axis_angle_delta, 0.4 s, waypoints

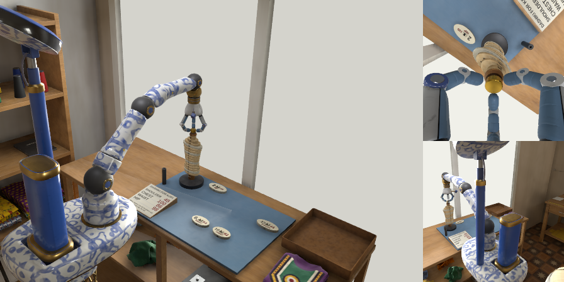R 634 25 1161, 1 0 -100, -19 98 0, 35, tips 0 -26 132, 22 13 132, -22 13 132. Base. Camera -711 -1166 1960, 71 56 -43, 64 -77 4

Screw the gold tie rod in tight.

position: 0.0 0.0 -0.5; rotation: -0.30 0.95 0.02 0.3; gripper: 3.1; thumb: 0.0 0.1 0.1; index: -0.3 -0.1 0.0; middle: 0.3 -0.2 0.0
base: 0.0 0.0 0.0
